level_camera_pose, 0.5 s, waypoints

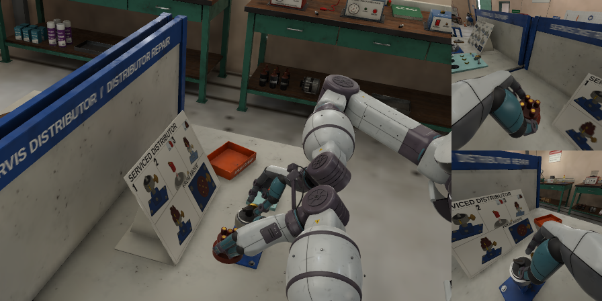R 149 845 1093, -53 84 -13, -24 -1 97, 21, tips 22 29 153, 23 87 155, 9 54 93. L 70 799 872, -45 74 49, 73 -1 68, 33, tips 25 -19 153, 24 -90 155, 9 -56 79. Camera 1005, 4 53 85, 100 -8 0
R537711523447584487476499597021t500500500i500500500m500500500 L518700468455574549573499568033t500500500i500500500m500500500

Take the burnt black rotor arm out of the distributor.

R535715523447584487476500597012t499506500i500495500 L518700468455574549573499568018t503465492i504535489
